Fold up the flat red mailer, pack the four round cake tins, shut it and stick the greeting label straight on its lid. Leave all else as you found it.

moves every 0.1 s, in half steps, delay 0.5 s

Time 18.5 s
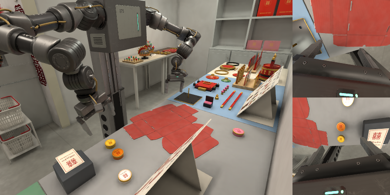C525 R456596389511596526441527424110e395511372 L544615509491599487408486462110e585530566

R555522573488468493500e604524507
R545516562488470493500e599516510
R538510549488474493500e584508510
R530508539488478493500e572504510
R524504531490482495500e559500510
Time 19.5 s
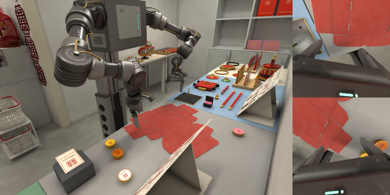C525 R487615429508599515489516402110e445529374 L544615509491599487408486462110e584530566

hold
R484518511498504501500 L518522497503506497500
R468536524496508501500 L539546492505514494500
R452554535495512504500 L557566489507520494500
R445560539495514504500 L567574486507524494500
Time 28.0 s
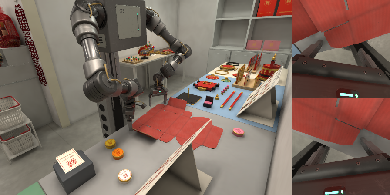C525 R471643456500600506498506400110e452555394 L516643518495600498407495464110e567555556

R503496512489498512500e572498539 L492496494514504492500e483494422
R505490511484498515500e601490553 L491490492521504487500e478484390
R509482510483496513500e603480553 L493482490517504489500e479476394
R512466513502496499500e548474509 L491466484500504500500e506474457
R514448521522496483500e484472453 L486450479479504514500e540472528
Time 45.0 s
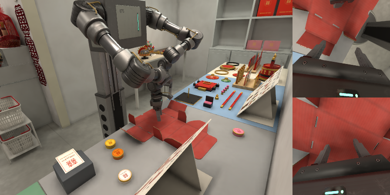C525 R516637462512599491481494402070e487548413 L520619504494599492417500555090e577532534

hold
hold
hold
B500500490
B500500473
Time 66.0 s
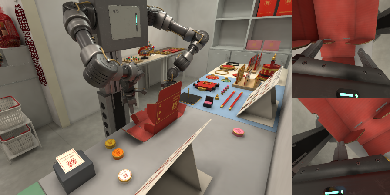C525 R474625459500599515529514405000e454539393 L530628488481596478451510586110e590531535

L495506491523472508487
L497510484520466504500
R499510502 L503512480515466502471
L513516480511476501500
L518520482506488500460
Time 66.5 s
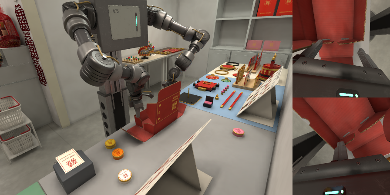C525 R483627450500599514530514405000e454537391 L530627488476596484447500585109e590529531

L522524483504496499460
L521528486504498499460
L514526490502498499474
L507524496499498496500
L504524499496498493500
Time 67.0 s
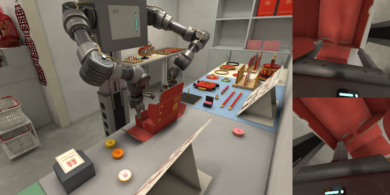C525 R484627450501599514530513405000e453537391 L529625484477596486430494571108e588530528

L504524499495500491500
L505524496
hold
hold
R490496495508512498500
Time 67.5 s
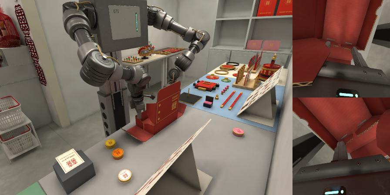C525 R484627450501599514530513405000e454537391 L531627482482597483429499570066e588531528

R483484486513526496500
R482478476517534493500 L504522499502498499500
R483476472518534490500
R483480470516534491500
R483484470516534491540
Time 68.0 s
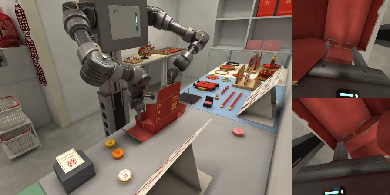C525 R484628449501599514529513405000e452537390 L531627482484597480429503571066e588532529

R482488468516534491540
R480490466516534491540
R480494466516534491528e403488491
R481496464516534489500e405486495
R481498464516534489500
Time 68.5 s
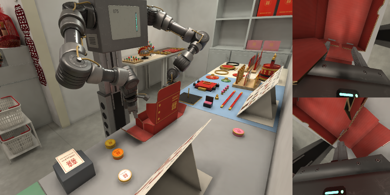C525 R479622444513596525503525403000e429535381 L531627482484597480429503570066e588532529

R481500464516534491500
R479500464516534491500
R479500464516534491500
R480502466516534491500
R482510466514532492500
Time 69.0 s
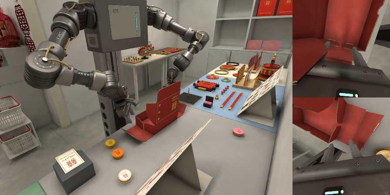C525 R473620435530590532478539411046e404532379 L531627482484597480429503570066e588532529

R480526462510526493500
R481542464507518494500
R486550475505510496500
R494548487
R501530496
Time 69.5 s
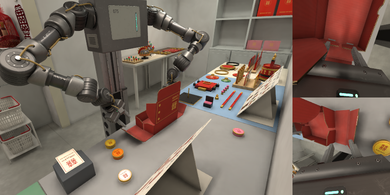C525 R468620427546583532457553427046e386530382 L531627482484597480429503570066e588532529

hold
hold
hold
hold
R504502499
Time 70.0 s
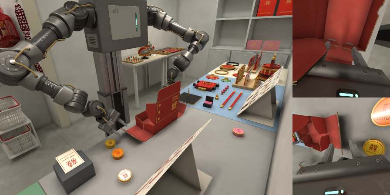C525 R464630421553579531451558435046e383533386 L531627482485597480429503570066e588532529

R505502496
R505502496
hold
R504502499
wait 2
R520514517500500500490
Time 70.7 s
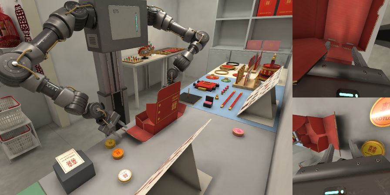C525 R464631421553579531451558435046e383533386 L531627482485597480429503570066e588532529

R535524533500500500460e535532506
R532520530500502500460
R514508511501502502460
R502504499501500502470
R501502498
hold
R504496499
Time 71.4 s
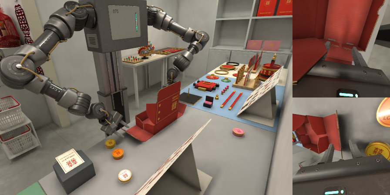C525 R468633425553579531451558435037e387538386 L531627482485597480429503570066e588532529

R507468504496498501500
R516440512494498502500
R529426527486498510500
R543430539481500514500
R553440551478500517500e602504478
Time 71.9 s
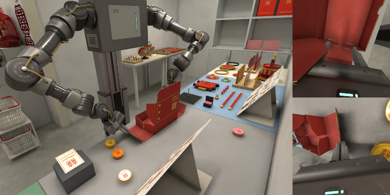C525 R469634426552579531449558436003e388538386 L531627482484597480429503570066e588532529

R558454554478500517500
R556466554477498519500
R549480546480498516500
R522494517491496505500
R487502483505492490524
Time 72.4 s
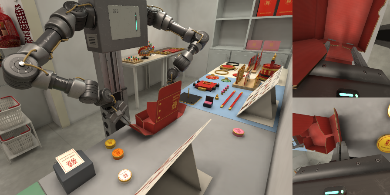C525 R473620431544588520441545433003e398535382 L531627481484597480429503570066e588532529

R458496456513492481500
R445484441517492478513
R441486434518492478500
R443502435517494480486 L504522501
R456532450518494482500
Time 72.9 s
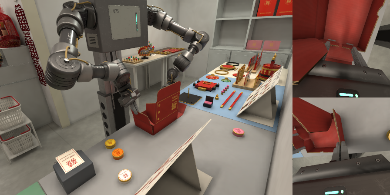C525 R482614439532594508434528430002e420535381 L531627482484597480429503570066e588532529

R474554468516494483500e451498517
R499570490514496485500
R522568512509498489514
R539544532503500497500
R545510539497500503524
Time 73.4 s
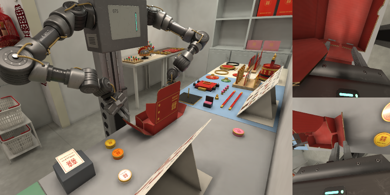C525 R468613425547586523445548432012e383527382 L531627481484597480429503570066e588532529

R547484538492502509500
R545478539489502512516
R545482539489504512500
R544490537489504512506
R545496533486504508500e573524501
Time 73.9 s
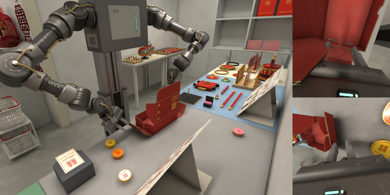C525 R470626427553579531451558435033e387535385 L531628482484597480429503570066e588532529

R548500528483502505500
R550510521475504501500
R550516514471506500500
R533514507479506500500
R518508499490504501497
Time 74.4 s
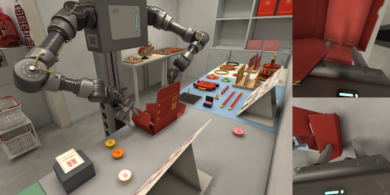C525 R480622437547586522445548432061e402541385 L531628482484597480429503570066e588532529

hold
hold
hold
hold
hold
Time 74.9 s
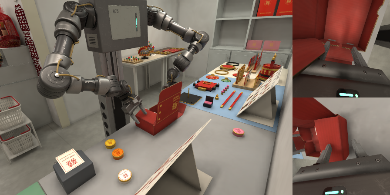C525 R489623441547588505442535426062e413548388 L531627481484597480429503570066e588532529

R522516496485502498486
R539526492472502496484
R539530492468504497500e537538533
R529524493472508496500e536524525
R521522494476508495500e545516518
R517522493476508497497e561508515
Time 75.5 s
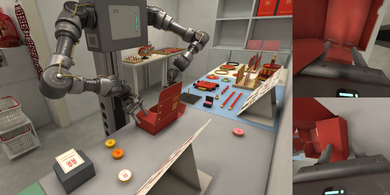C525 R490624441547588503442534426052e414549389 L531627481485597480429503570066e588532529

R512530490475512499500e585504521
R509536487472514504500e596504530
R505536488475514507500e569514536
R502532493482512510488e532526537
R497526497490510509500e506526527
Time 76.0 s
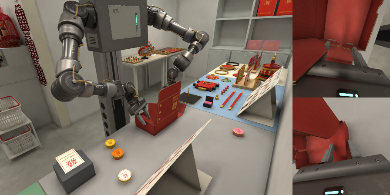C525 R497629440550584480440518422040e425555395 L531628482484597480429503570066e588532529

R494520495494508508490
R493514492497504505491
R496512495500500500490
R496512495502498499490
R496512493502498499494
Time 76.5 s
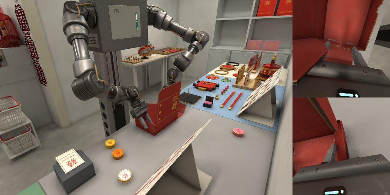C525 R498636438543580459431500428029e439558403 L531628482484597480429503570066e588532529

R501518496
R502524499
R501520498501500502500
R503502497 L503502497500500500500
R503498497
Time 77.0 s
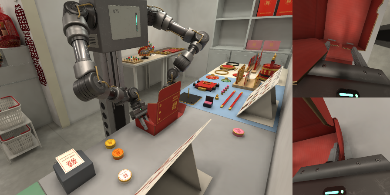C525 R496638437542581459431500428013e438558402 L531628482484597480429503570066e588532529

hold
hold
L500506500
hold
R501512498499500498500 L499514502502500499500
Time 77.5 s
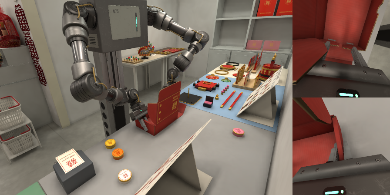C525 R496640437541582460431500428014e436560403 L531627482484597480429503570067e588532529

R499524498 L499526502504500499500
R499528496499500498486 L497530503
hold
R499524496498500499500
hold
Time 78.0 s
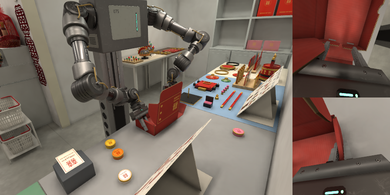C525 R497640437542581459431500428014e437559403 L532627481484597480429503570067e588532529

L499530504
hold
hold
R502524499
R501526498497498497509
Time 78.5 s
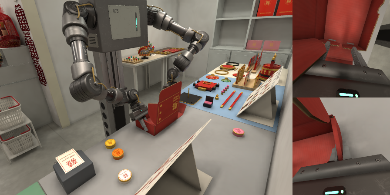C525 R496640436542581460430500429009e435560403 L531627481485597480429503570065e588532529

hold
R501526498497498497510 L499530504504498499494
R503524497497498497506
R501524496
hold
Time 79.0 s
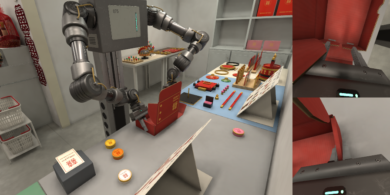C525 R496640436542581460430500428009e435560403 L531627481484597480429503570065e588532529

hold
hold
L499520504500500500500
L491498511499496504500
L482474524499492511500
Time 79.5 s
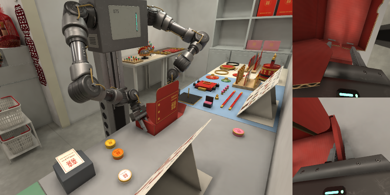C525 R496641437541582461431501428016e432561403 L531628481484597481429502570058e587532528

R503518495 L484464536495482518500
R503514495 L495468541492474521500
R503514495 L509480537494468521500e520492594
L517488528497464520500
R503514495494500495500 L521492521500464521500
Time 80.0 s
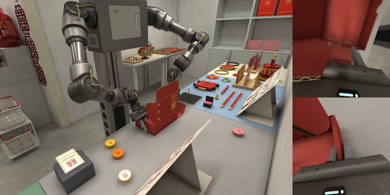C525 R496641437541583462431501428016e432561403 L529626484481596480427500568059e589532532

L522492518500464521487
L523494520499464519500
L525494520499462519500
L525496520500462521500
L524496518499464519500
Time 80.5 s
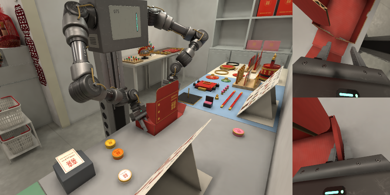C525 R496641436541582461431500428016e434560403 L531620492472591470412488546059e593530553

L524500518501464518500
L522500518504464520500
L522500517504464520500
L521500515506464519500e495490533
L521504515508464519500e497488526
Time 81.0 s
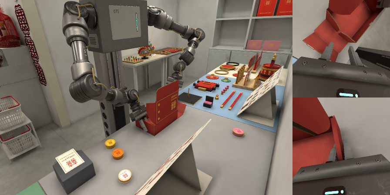C525 R496641436542582460431500428016e434560403 L537618498468586459405473517046e592528570

L521504515508466519500
L521506515508466519500
L520506513508464519500
L520510513508464521500
L519514513508466519500
